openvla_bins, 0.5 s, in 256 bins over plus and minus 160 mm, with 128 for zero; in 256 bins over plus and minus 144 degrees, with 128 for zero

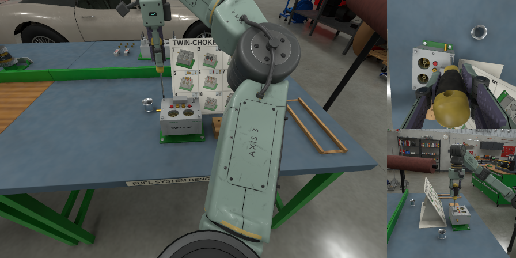R -107 -218 513, 0 71 70, -21 -69 70, 31. Base. Head 13 45. Camera 1333, 0 -71 -70

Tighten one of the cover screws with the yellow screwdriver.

126 128 128 128 89 89 47 128 128 128 128 128
